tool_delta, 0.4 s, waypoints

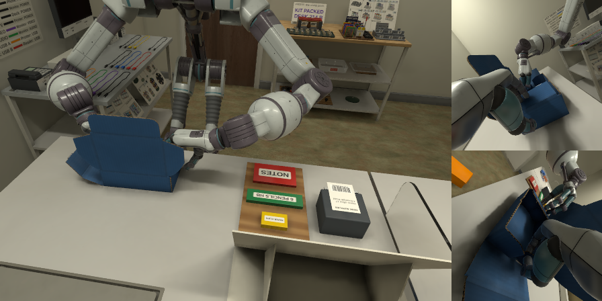R -363 646 721, -8 90 -44, 98 -1 -20, 0, tips 25 45 133, 28 64 135, 9 55 79. L -140 594 715, -42 90 7, 90 43 -6, 56, tips 21 -20 153, 30 -98 155, 6 -95 154. Base. Camera 681, 2 61 79, 100 -3 0

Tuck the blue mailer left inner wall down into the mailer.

R500500501500500500501t503509496i502490494m500500500 L500500527498499500501t500500500i500502500m500498501 B500500500
